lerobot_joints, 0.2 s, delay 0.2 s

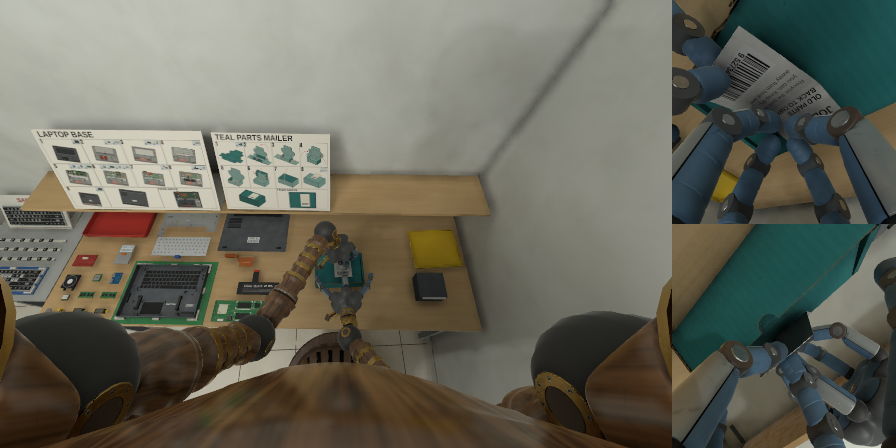R joints -11 -23 -23 77 -105 -31 112, 443 -35 105, 90 4 -44, 44 2 90, 0, tips 0 -9 179, 116 0 177, 0 7 178, -115 0 177. L joints -18 7 -7 73 17 -71 -66, 534 -48 93, 3 -31 -95, -5 95 -31, 13, tips 0 14 176, 18 0 179, 0 -18 179, -17 0 179. Torso joints 722. Base. Head 0 60. Camera 97 0 1170, 50 0 -87, 0 -100 0
{"right_j1.pos": -11.0, "right_j2.pos": -22.7, "right_j3.pos": -22.9, "right_j4.pos": 77.1, "right_j5.pos": -104.5, "right_j6.pos": -31.4, "right_j7.pos": 112.4, "right_grip.pos": 0, "right_thumb_x.pos": 0.0, "right_thumb_y.pos": -8.5, "right_thumb_z.pos": 178.8, "right_index_x.pos": 115.7, "right_index_y.pos": 0.0, "right_index_z.pos": 177.0, "right_middle_x.pos": -0.1, "right_middle_y.pos": 7.3, "right_middle_z.pos": 178.2, "right_ring_x.pos": -115.3, "right_ring_y.pos": 0.0, "right_ring_z.pos": 177.2, "left_j1.pos": -18.1, "left_j2.pos": 6.6, "left_j3.pos": -7.3, "left_j4.pos": 72.6, "left_j5.pos": 17.2, "left_j6.pos": -70.8, "left_j7.pos": -66.2, "left_grip.pos": 6, "left_thumb_x.pos": 0.0, "left_thumb_y.pos": 14.0, "left_thumb_z.pos": 176.4, "left_index_x.pos": 18.0, "left_index_y.pos": 0.5, "left_index_z.pos": 178.7, "left_middle_x.pos": 0.1, "left_middle_y.pos": -18.1, "left_middle_z.pos": 178.9, "left_ring_x.pos": -17.4, "left_ring_y.pos": 0.4, "left_ring_z.pos": 178.6, "t1.pos": 722.0, "forward.pos": 0.0, "left.pos": 0.0, "turn_left.pos": 0.0, "pan.pos": 0.1, "tilt.pos": 60.2}

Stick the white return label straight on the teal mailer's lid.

{"right_j1.pos": -10.9, "right_j2.pos": -22.8, "right_j3.pos": -22.9, "right_j4.pos": 77.3, "right_j5.pos": -104.4, "right_j6.pos": -31.2, "right_j7.pos": 112.1, "right_grip.pos": 1, "right_thumb_x.pos": 0.0, "right_thumb_y.pos": -11.1, "right_thumb_z.pos": 178.9, "right_index_x.pos": 116.4, "right_index_y.pos": 0.0, "right_index_z.pos": 177.1, "right_middle_x.pos": -0.1, "right_middle_y.pos": 11.0, "right_middle_z.pos": 178.2, "right_ring_x.pos": -115.7, "right_ring_y.pos": 0.0, "right_ring_z.pos": 176.5, "left_j1.pos": -18.1, "left_j2.pos": 7.0, "left_j3.pos": -7.2, "left_j4.pos": 71.1, "left_j5.pos": 17.6, "left_j6.pos": -70.0, "left_j7.pos": -66.7, "left_grip.pos": 18, "left_thumb_x.pos": 0.0, "left_thumb_y.pos": 37.1, "left_thumb_z.pos": 186.4, "left_index_x.pos": 18.7, "left_index_y.pos": 0.3, "left_index_z.pos": 179.3, "left_middle_x.pos": 0.1, "left_middle_y.pos": -18.1, "left_middle_z.pos": 179.2, "left_ring_x.pos": -21.4, "left_ring_y.pos": 0.4, "left_ring_z.pos": 180.6, "t1.pos": 721.3, "forward.pos": -0.1, "left.pos": 0.1, "turn_left.pos": 0.0, "pan.pos": -0.1, "tilt.pos": 60.1}
